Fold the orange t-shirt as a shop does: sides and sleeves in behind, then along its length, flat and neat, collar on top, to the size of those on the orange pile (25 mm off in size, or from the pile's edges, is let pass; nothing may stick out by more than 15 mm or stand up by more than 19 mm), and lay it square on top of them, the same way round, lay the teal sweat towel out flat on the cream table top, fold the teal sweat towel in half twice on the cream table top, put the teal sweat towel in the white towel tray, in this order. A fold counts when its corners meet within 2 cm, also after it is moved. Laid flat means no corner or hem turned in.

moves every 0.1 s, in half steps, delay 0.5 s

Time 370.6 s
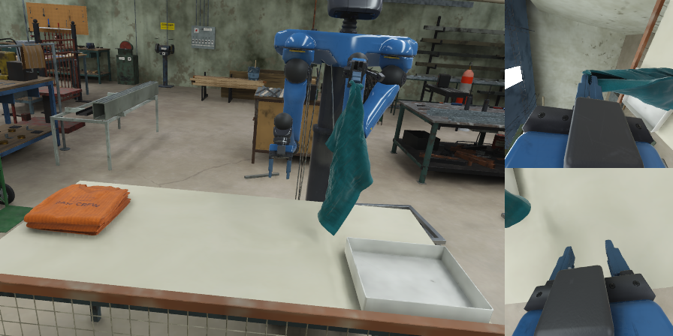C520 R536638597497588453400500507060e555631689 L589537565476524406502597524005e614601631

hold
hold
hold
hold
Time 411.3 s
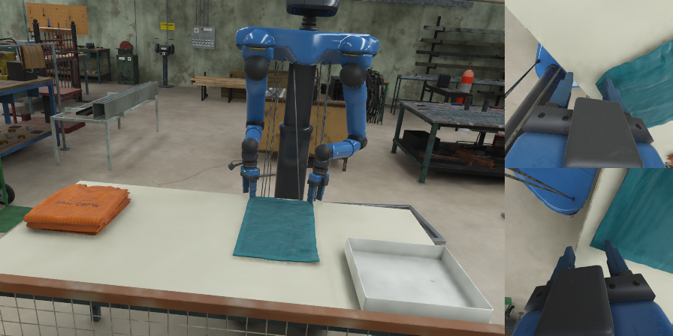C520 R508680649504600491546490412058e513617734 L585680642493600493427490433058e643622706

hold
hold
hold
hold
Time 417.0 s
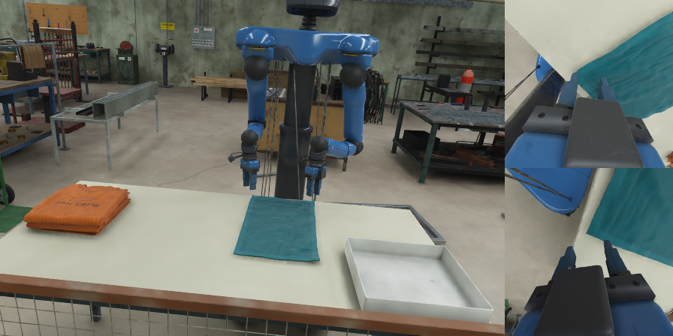C520 R508672648506599488546487412055e514616735 L580670633499599490424493435040e634627696

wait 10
R502498500500504500500 L500500498500516498500
R504500498500508500500 L500500496502532498500
R506500496502510502500 L500500496502540498500
R506500496504512502500 L500500496502544496500
R506500496504512502500 L500500496502550496500
R506502496504514502497 L500498496504556496503
R508502498504516502500 L502498496504562496500
R508502498504516502500 L502500498504564496500
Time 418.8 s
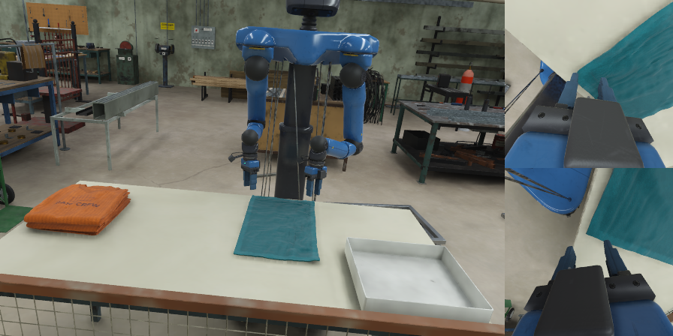C520 R509672648505599488543487411055e512616735 L580670633499600491415494448040e634628696

R506502496504516502500 L500500500504568494500
R506502496504516502500 L500500500504570494500
R508502496504518502500 L500500502502572496500
R508502496504518502497 L500502504502572498500
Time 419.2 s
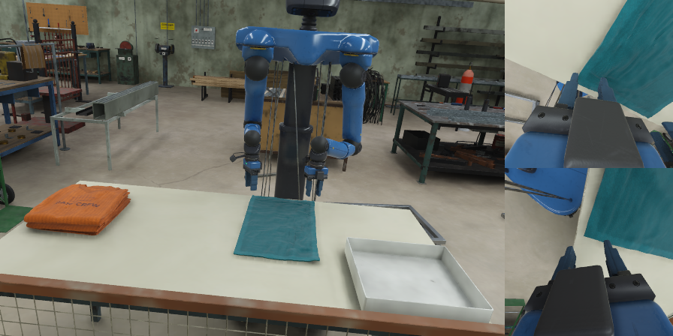C520 R510672647503599490535490407055e508618733 L580670632499600493402497479040e632628695

R508504496504518500500 L500504506502572498500
R506506496504518498500 L500506506502572498503
R506506496504516498500 L500506508500570498500
R506506496502516500500 L500506510500566498500
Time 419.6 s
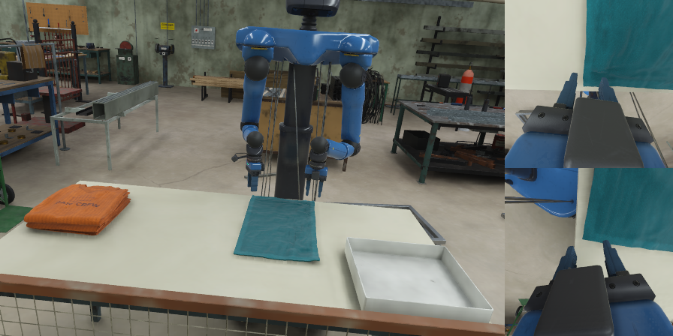C520 R512673647500600493523493403052e504619730 L580670632500600496405501530043e630629694

R506506496502516500500 L500508510502562498500
R506506498502516500497 L500512510502558500500
R504506498502514500500 L500514510502552500500
R504506498502512500500 L498514512502548500500
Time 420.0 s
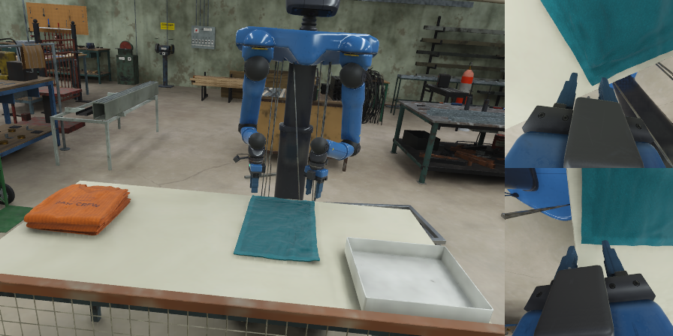C520 R513674646500600497508497400049e502621726 L580671633500600498440501580043e631628694

R504504498502510498500 L498514512502542500500
R502502498502508498500 L500514510500534500500
R502502500 L500508506500520500500
hold
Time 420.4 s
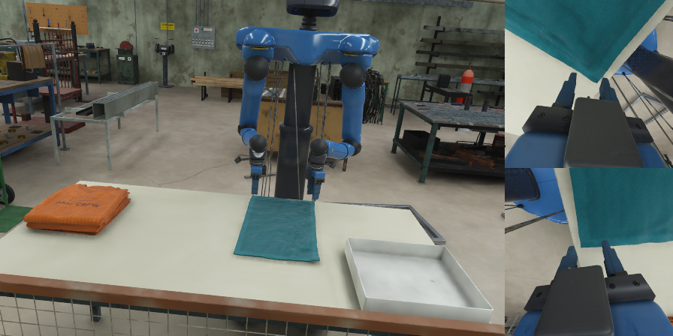C520 R515676645499600498495498400049e501622724 L580673635500600499482501598046e632628695

R500500500
hold
L500500500
R500508500 L500508500
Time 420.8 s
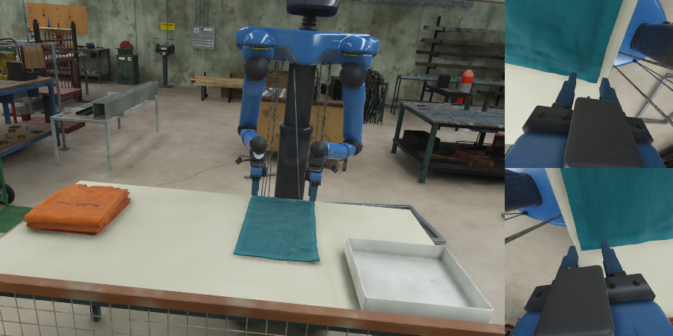C520 R515676644500600500489500401046e502623723 L580676637500600500509500600046e634628696

R500518500 L498518500
R500524500 L498524500
R502526500 L498526500
R502524500 L498524500
R500518500 L498520500
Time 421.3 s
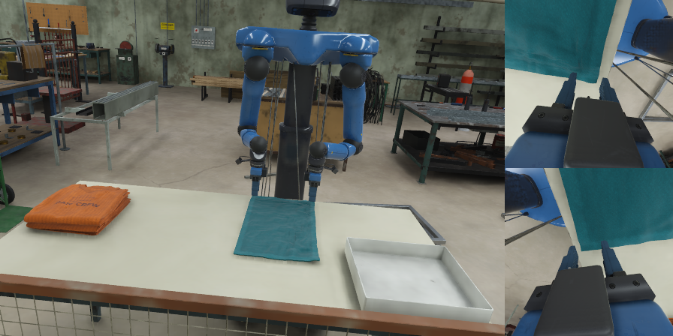C520 R515677644500600500488500401046e502623723 L580677638500600500512500599046e634627696

R500510500 L498510500
hold
hold
hold
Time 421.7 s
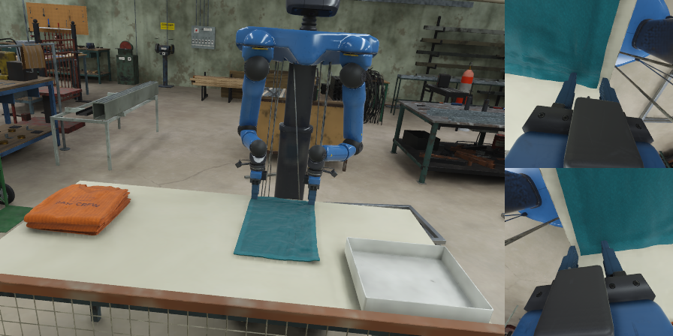C520 R516682644500600500488500401046e502623723 L580682638500600500512500599046e634627696

R500504500502500500496 L500504500502500500496
hold
hold
L500504502500502500497
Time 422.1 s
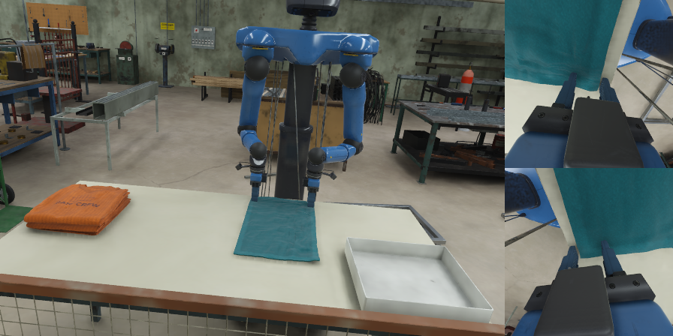C520 R516684644500600499488499401046e502623723 L579684638500600500512500599046e634627696

R500504502502500500497
hold
R500504502502500500497 L500502500502500500497
R500504500 L500504498
R498504496502500500496 L500504496502500500496
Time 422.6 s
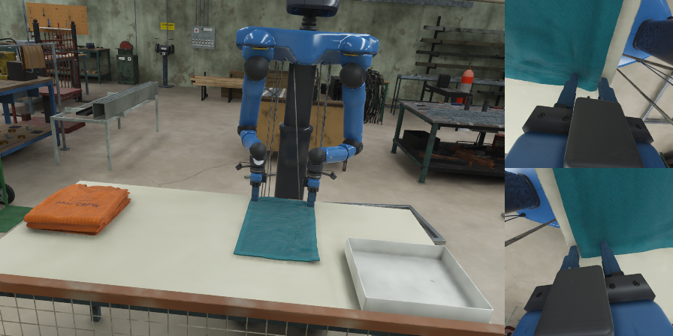C520 R516684644500600499488499401042e501623723 L579684637500600499512501599039e634627696

R498504494 L500502494
R500504496502500500496 L500504494502500498496
R500504494 L500504492
R500504496502500500497 L500502494500500500497
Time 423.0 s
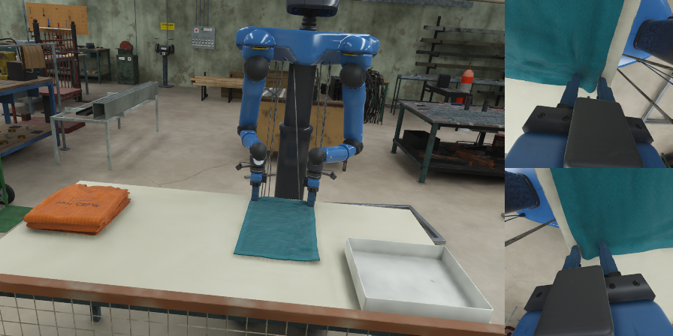C520 R516684644500600499488499401036e501623723 L579684637500600499512501599036e634627696

hold
hold
R500504498500500500496 L500504498502500500496
R498504494 L500504494
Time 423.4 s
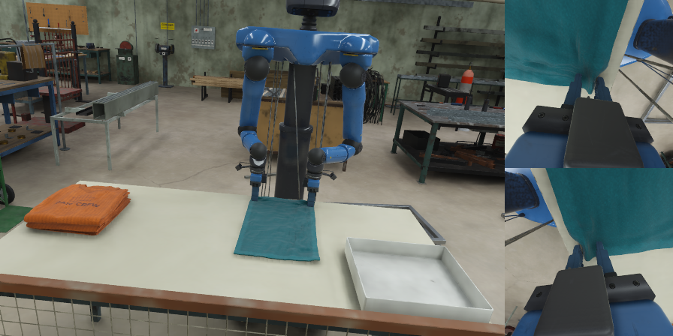C520 R515684643500600499488499401028e502623722 L579684636500600500512500599028e633628695

R498504494502500500496 L500504494500500500496
R500504494 L500504494
R500504494500500500496 L500504494500500500496
R498504494 L500504492
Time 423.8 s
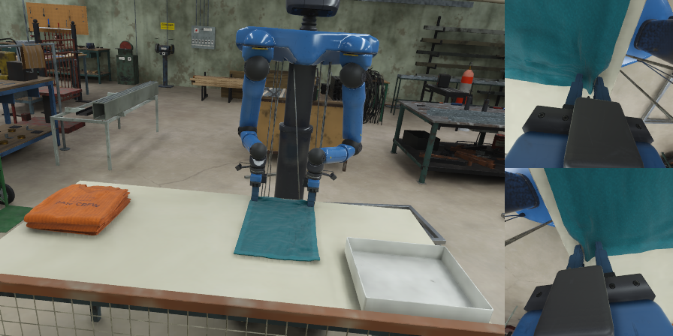C520 R515684642500600499488499401021e502624721 L579684636500600500512500599021e633628695

R498504492502500500496 L500504490502500500496
R498504490 L500504490
R500504492500500500497 L500504492500500498497
hold
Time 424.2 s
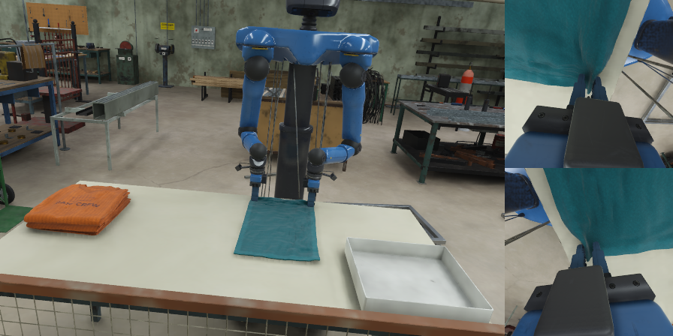C520 R515684641500600500488500401013e503624720 L579684635500600500512501599014e632628695

L500504498500500500497
hold
R500504498500500500497
hold
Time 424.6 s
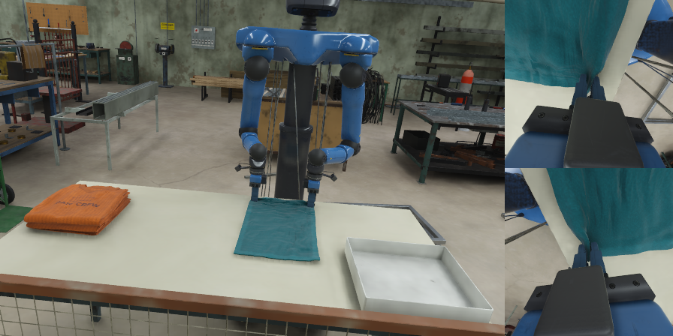C520 R515684640500600500488500401008e503625719 L579684633500600500512500599010e631629694

L500504498500500500497
R498502498 L500502498
R498492494498502500500 L500492494498498500500
R498480490494502500500 L498480490494498500500
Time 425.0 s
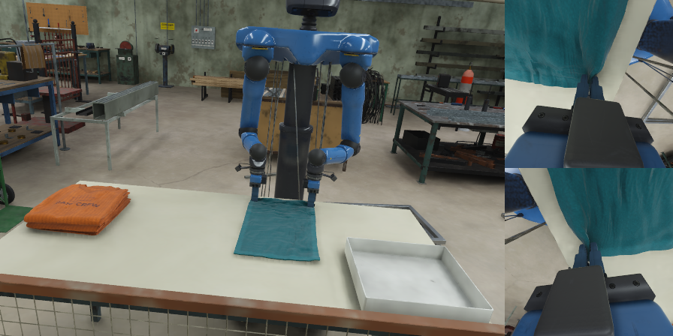C520 R515684640500600499488499401006e503625719 L579684633500600500513500599007e631629693

R498472488492500500500 L497472486492500500500
R497468486492500500500 L499466484492500500505
R497466482490500502500 L499464482490500500500
R497464478488500502500 L497464478488500502500
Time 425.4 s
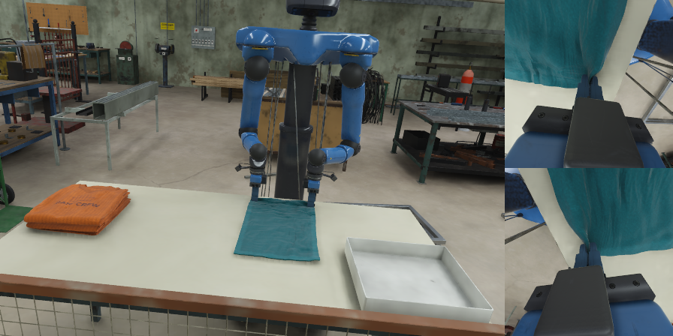C520 R515683639500600498488498401005e503625719 L579683632500600499512501599005e631629694

R497462474488500500500 L497464474488500502500
R497462470488500500500 L497462470488500500500
R495460466486500503500 L497460466486500501500
R495460464486500503500 L495460464486500501500
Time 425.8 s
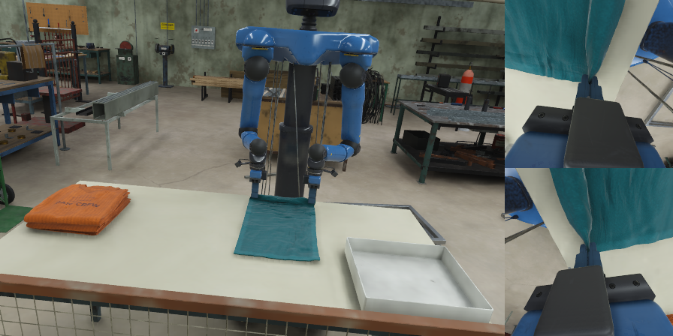C520 R515677636499600493488493401005e503625719 L578677629499600494512506599005e631629693

R495460462486500503500 L495460462484500503500
R494460458486500503500 L494458458484500503500
R494460456486500503500 L494458454486500501500
R494458452486500501500 L494458450486500501500
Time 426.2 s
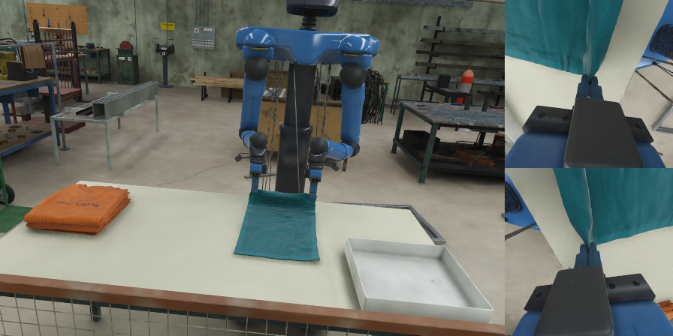C520 R514669630498599484488484402005e504625718 L578669624498599484512516598005e629629692

R492458448486500501500 L494458448486500503500
R492458444486500503500 L494460446486500503500
R494462442486500503500 L494464442486500501500
R494470440486500503500 L494470440486500501500
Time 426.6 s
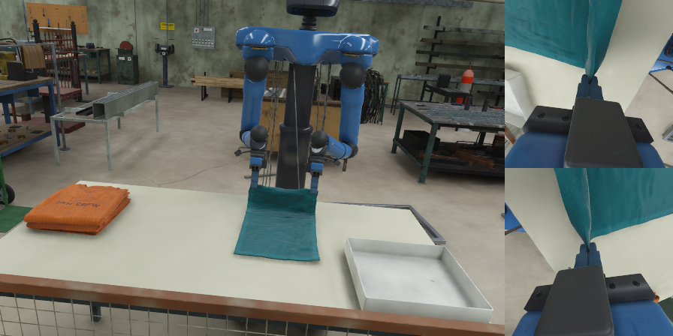C520 R513658620496596472488472405005e505627712 L576658613497596472512528595005e625630688

R492480438488500502500 L492480438490500502500
R492488436492500500500 L492488436492500500500
R492492434494500500500 L492492434494500500500
R492494432 L492494432496500500500
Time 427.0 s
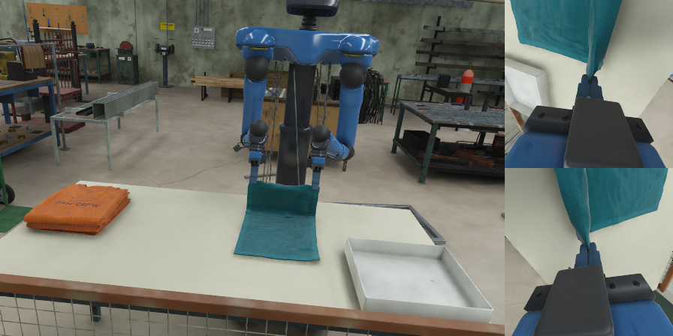C520 R511650608495593463489463408005e507630702 L575650601495593463511537592005e619631681

R490496432496500500500 L494496432496500500500
R490498434496500500500 L494498434
R492502436 L494502436
R494508440500500500500 L492508440
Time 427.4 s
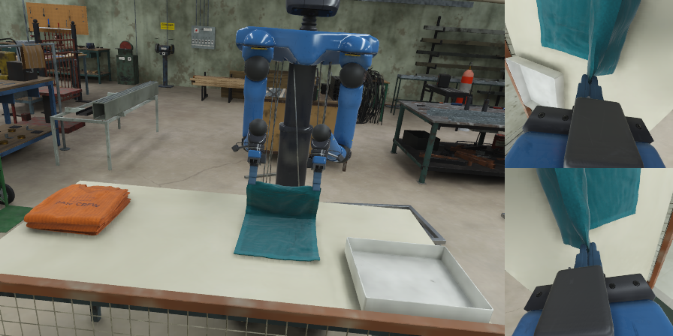C520 R509647596495590457489457410005e508631693 L573647589495590458511543590005e615631675

R494518444502500500500 L492516442500500500500
R492524444502500500500 L494526444502500500500
R492530446502500500500 L494532446504500500500
R494534450502500500500 L494534450
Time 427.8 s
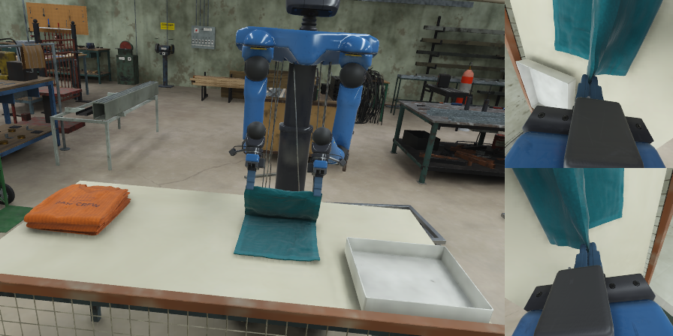C520 R507646581495589455489455411005e509631679 L572646574495590456511544589005e609630664

R494534452502500500500 L494532454502500500500
R494532456502500500500 L496532456502500500500
R494530458502500500500 L496530458502500500500
R495530460502500500500 L495530460502500500500
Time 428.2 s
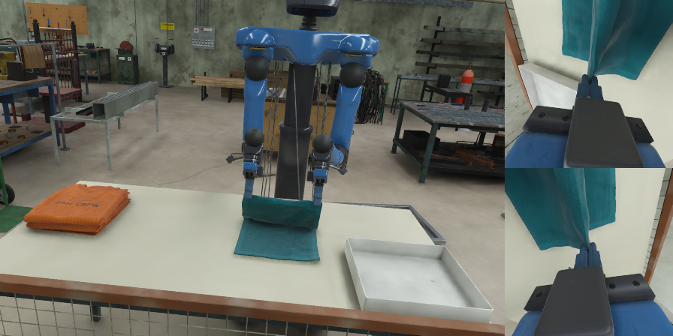C520 R506651568495590457489457410005e508630668 L570651561495590458511543590005e605628654

R495530464502500500500 L495530464
R495528468 L497528466500500500500
R495526470500500500500 L497528468502500500500
R497528472502500500500 L497526472
